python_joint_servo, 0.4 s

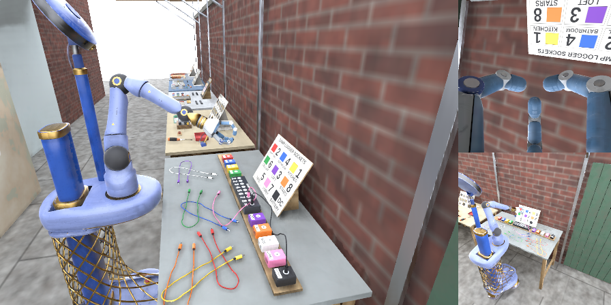R joints 91 -27 83 126 2 -4 -43, 585 -48 1202, 83 -35 -43, 50 82 29, 25, tips 0 -20 133, 18 10 133, -18 10 133. Torso joints 577. Base. Camera 344 -1199 1618, 17 91 -38, 98 -19 -2
arm.servo_j([1.585, -0.471, 1.447, 2.206, 0.034, -0.066, -0.751])
arm.gripper.move(0.025)
arm.move_thumb(0.000, -0.020, 0.133)
arm.move_index(0.018, 0.010, 0.133)
arm.move_middle(-0.018, 0.010, 0.133)
torso.move(0.577)
base.move(0.000, 0.000, 0.000)

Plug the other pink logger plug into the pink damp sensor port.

arm.servo_j([1.164, -0.166, 1.053, 2.204, 0.341, 0.240, -0.732])
